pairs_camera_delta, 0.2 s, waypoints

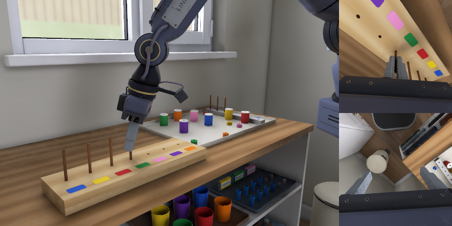R 601 -223 928, 0 97 23, -100 2 -8, 110. L -94 74 642, -26 94 24, -7 23 -97, 5. Base. Camera 289, 0 -97 -23

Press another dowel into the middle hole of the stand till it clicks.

R: position x=+0 y=+0 z=+0 rotation rx=+0.0 ry=+0.0 rz=+0.1 | L: position x=+0 y=-2 z=-1 rotation rx=-0.1 ry=-0.2 rz=-0.2 grip=+17 | base forward=+0 left=+0 turn_left=+0.0
